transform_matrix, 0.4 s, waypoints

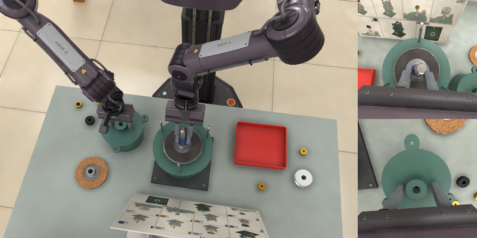R 388 -226 89, 0 0 -100, 1 -100 0, 59. L 454 7 200, 50 1 -87, 1 -100 0, 23. Base. Camera 842 75 1178, -42 -8 -90, -16 99 -2
right matrix: 1.000 0.014 0.001 0.388 0.014 -1.000 -0.003 -0.226 0.001 0.003 -1.000 0.089; gripper: 0.059
left matrix: 0.866 0.012 0.499 0.454 0.009 -1.000 0.007 0.007 0.499 -0.002 -0.866 0.200; gripper: 0.023
base: 0.000 0.000 0.000

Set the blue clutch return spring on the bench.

right matrix: 1.000 0.014 0.001 0.388 0.014 -1.000 -0.003 -0.226 0.001 0.003 -1.000 0.090
left matrix: 0.866 0.013 0.499 0.454 0.009 -1.000 0.009 0.007 0.499 -0.003 -0.867 0.261; gripper: 0.011
